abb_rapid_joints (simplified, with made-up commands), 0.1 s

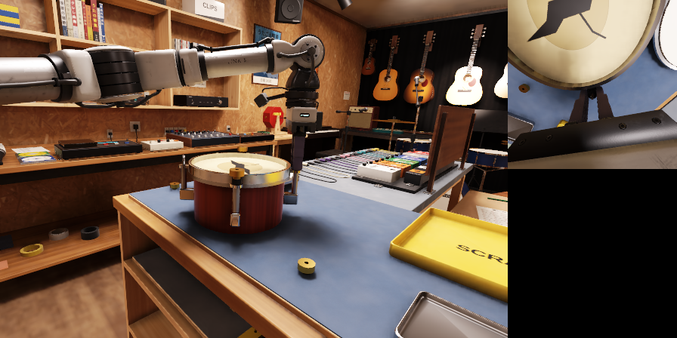R joints -23 98 83 60 -94 -99 8, 885 -83 137, 1 -1 -100, 71 70 0, 16. Torso joints 585. Base. Camera 402 -427 263, 69 68 -24, 71 -70 5
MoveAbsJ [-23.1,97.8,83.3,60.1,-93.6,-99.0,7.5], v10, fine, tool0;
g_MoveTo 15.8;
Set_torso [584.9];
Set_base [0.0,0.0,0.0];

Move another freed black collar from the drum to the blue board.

MoveAbsJ [-23.0,98.0,83.2,59.9,-93.6,-99.2,7.6], v10, fine, tool0;
g_MoveTo 0.0;
Set_base [0.1,0.0,0.0];
